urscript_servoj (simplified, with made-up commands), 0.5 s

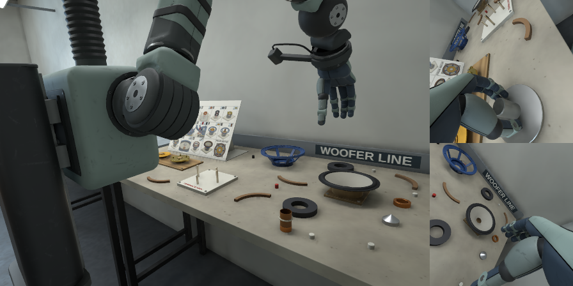R joints 154 -10 -80 130 -69 -16 -31, 352 -391 270, 0 0 -100, 100 0 0, 81, tips 13 -10 103, 18 89 104, 3 90 105, -11 90 102. L joints 134 100 42 101 64 -22 -143, 352 420 24, 1 0 -100, -51 86 0, 38, tips 13 -14 105, 20 -64 105, 5 -65 105, -9 -34 56. Torso joints 741. Base. Camera -169 -565 351, 70 68 -23, 68 -73 -7
right: servoj([2.6805, -0.1665, -1.3900, 2.2700, -1.1976, -0.2854, -0.5444])
right: rq_move(0)
right: set_thumb([0.013, -0.010, 0.103])
right: set_index([0.018, 0.089, 0.104])
right: set_middle([0.003, 0.090, 0.105])
right: set_ring([-0.011, 0.090, 0.102])
left: servoj([2.3310, 1.7491, 0.7346, 1.7643, 1.1254, -0.3904, -2.4890])
left: rq_move(135)
left: set_thumb([0.013, -0.014, 0.105])
left: set_index([0.020, -0.064, 0.105])
left: set_middle([0.005, -0.065, 0.105])
left: set_ring([-0.009, -0.034, 0.056])
set_torso([0.741])
set_base([0.000, 0.000, 0.0000])

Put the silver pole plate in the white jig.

left: servoj([2.3320, 1.7536, 0.7408, 1.7696, 1.1323, -0.3876, -2.4873])
left: rq_move(174)
left: set_thumb([0.013, -0.021, 0.105])
left: set_index([0.020, -0.058, 0.105])
left: set_middle([0.005, -0.059, 0.105])
